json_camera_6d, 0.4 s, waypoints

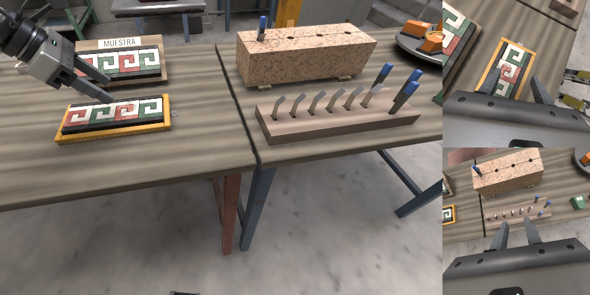R 328 -208 266, -11 10 99, 98 -14 12, 33. L -249 -127 455, 53 35 77, 40 70 -59, 63. Base. Camera 379, 0 -65 -76
{"right": {"position": [0.328, -0.208, 0.266], "rotation": [-0.151, -0.985, 0.082, 0.982, -0.140, 0.123], "gripper": 0.033}, "left": {"position": [-0.249, -0.127, 0.455], "rotation": [0.750, -0.621, -0.228, 0.399, 0.700, -0.593], "gripper": 0.063}, "base": [0.000, 0.000, 0.000]}

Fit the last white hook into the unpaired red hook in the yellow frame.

{"right": {"position": [0.328, -0.208, 0.266], "rotation": [-0.151, -0.985, 0.082, 0.983, -0.140, 0.122], "gripper": 0.033}, "left": {"position": [-0.259, -0.125, 0.426], "rotation": [0.705, -0.689, -0.167, 0.507, 0.655, -0.561], "gripper": 0.075}, "base": [0.000, 0.000, 0.000]}
